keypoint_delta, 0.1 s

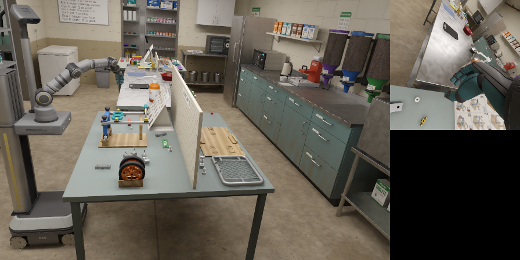R -575 574 2258, 1 100 0, 34 0 94, 25, tips 12 21 105, 17 58 106, 4 58 106. Base. Camera 831, 3 38 92, 100 -8 0

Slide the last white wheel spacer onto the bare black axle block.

R499520500497499495502499507t500496500i500503500m500503500 B500500500
